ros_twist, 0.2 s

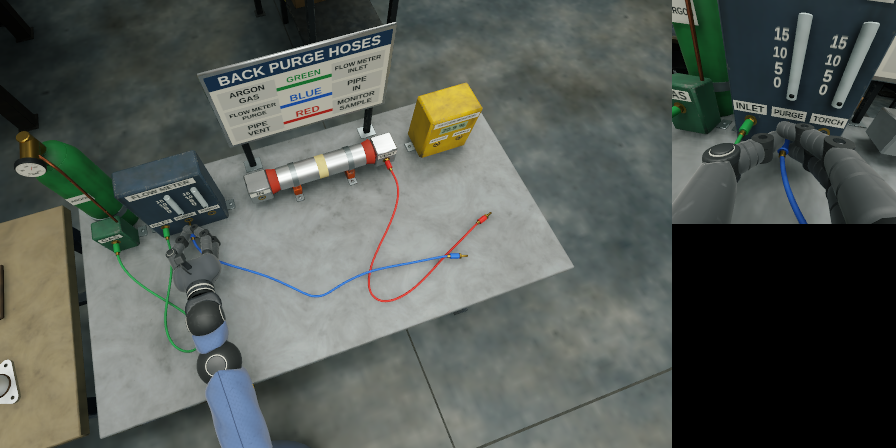R 812 -250 76, 93 -6 -35, -4 -100 6, 0, tips 0 -11 176, 15 0 174, -15 15 178. Base. Camera 326 -429 992, 35 -17 -92, -45 -89 -1

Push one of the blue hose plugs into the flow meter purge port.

twist: {linear: {x: 0.019, y: 0.000, z: 0.001}, angular: {x: 0.00, y: 0.00, z: 0.00}}
gripper: {position: 0.000}
thumb: {thumb_x: 0.000, thumb_y: 0.000, thumb_z: 0.000}
index: {index_x: 0.000, index_y: 0.000, index_z: 0.000}
middle: {middle_x: 0.000, middle_y: 0.000, middle_z: 0.000}
cmd_vel: {linear: {x: 0.000, y: 0.000}, angular: {z: 0.00}}
